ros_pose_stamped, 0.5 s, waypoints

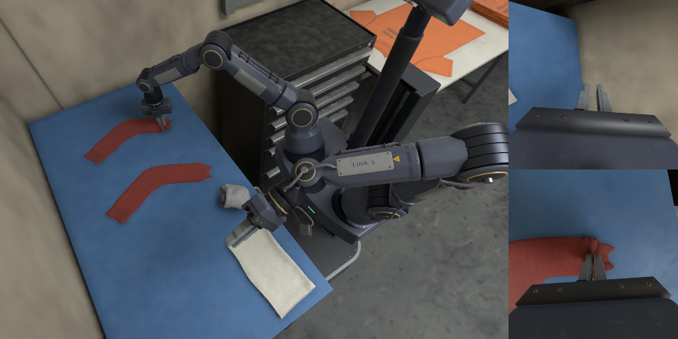R 453 -594 874, 1 0 -100, -90 44 0, 3. L 518 109 1178, 88 0 -47, 47 -11 88, 13. Base. Camera 625 330 1836, -32 -45 -83, -84 55 2
right_pose: {position: {x: 0.4531, y: -0.5940, z: 0.8742}, orientation: {x: -0.527, y: 0.850, z: -0.002, w: 0.002}}
right_gripper: {position: 0.0033}
left_pose: {position: {x: 0.5175, y: 0.1093, z: 1.1779}, orientation: {x: 0.640, y: 0.572, z: 0.382, w: 0.343}}
left_gripper: {position: 0.0127}
base: {forward: 0.0000, left: 0.0000, turn_left: 0.000}

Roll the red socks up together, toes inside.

right_pose: {position: {x: 0.4718, y: -0.5919, z: 0.9183}, orientation: {x: -0.531, y: 0.847, z: 0.003, w: -0.001}}
right_gripper: {position: 0.0007}
left_pose: {position: {x: 0.5299, y: 0.0944, z: 1.2368}, orientation: {x: 0.600, y: 0.667, z: 0.189, w: 0.399}}
left_gripper: {position: 0.0527}
base: {forward: 0.0001, left: 0.0000, turn_left: 0.000}
